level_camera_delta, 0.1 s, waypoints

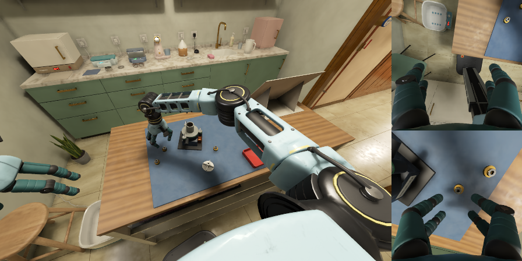R -171 511 416, 0 100 1, -75 1 -67, 49, tips 19 -32 131, 19 33 131, -19 30 131, -19 -30 131. L -329 289 81, 0 100 0, 88 0 47, 112, tips 19 66 131, 19 -66 131, -19 -66 131, -19 66 131. Base. Head -28 47. Camera 585, 0 73 69, 100 0 0

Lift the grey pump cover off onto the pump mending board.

R532442517499499500499t500501500i500498500m500502500r500498500 L501500501500500500500 B500500500 E501500
